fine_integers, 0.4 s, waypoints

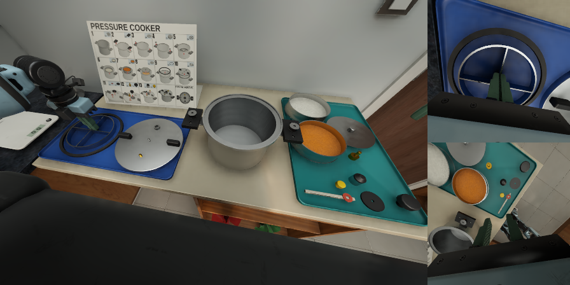R 397 -303 268, 1 0 -100, -74 -67 -1, 33. L 464 528 23, 0 1 -100, 0 -100 -1, 2. Base. Camera 178 13 423, 59 11 -80, 18 -98 0
39679,-30303,26755,-28747,12667,-199,3283,46431,52782,2319,-31357,15,77,214,0,0,0

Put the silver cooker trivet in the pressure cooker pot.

39772,-30305,26833,-28759,12694,-208,3282,46784,50813,6319,-31416,2,-4,0,-10,23,1
